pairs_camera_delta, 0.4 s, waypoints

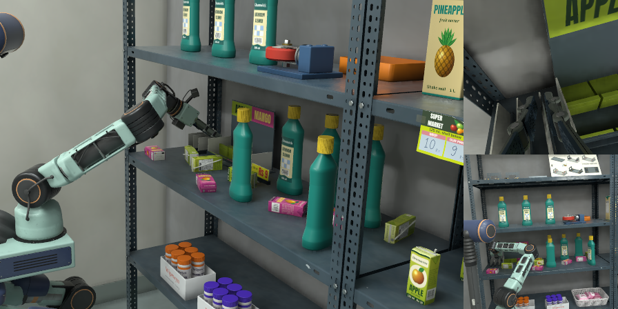R -64 -70 2098, 67 47 57, 53 23 -81, 17. Base. Camera 532, 3 -97 -25

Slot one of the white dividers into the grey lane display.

position x=+1 y=+15 z=+5
